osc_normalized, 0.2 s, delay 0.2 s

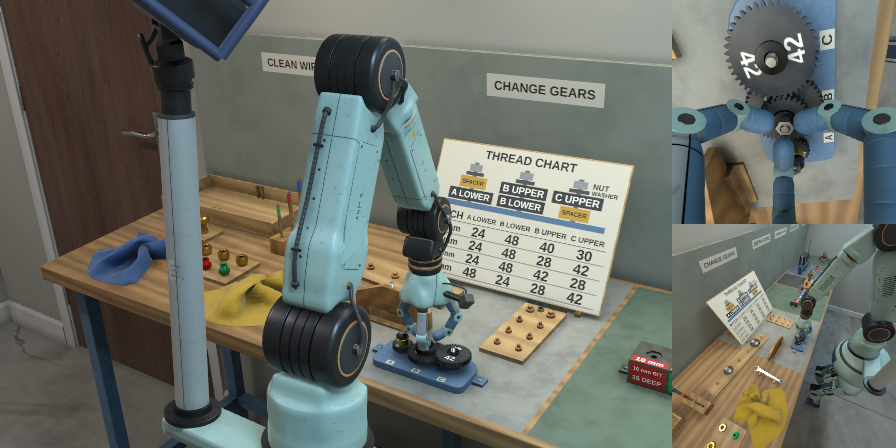R 318 26 54, 0 0 -100, -78 63 0, 19, tips 0 -18 133, 15 9 132, -15 8 132. Base. Camera -774 -639 863, 72 56 -40, 59 -80 -7

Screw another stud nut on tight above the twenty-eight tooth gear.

[-0.001, -0.002, 0.000, 0.000, 0.000, 0.035, 0.89, 0.000, 0.011, 0.000, -0.009, -0.004, 0.001, 0.009, -0.005, 0.001, 0.000, 0.000, 0.000]
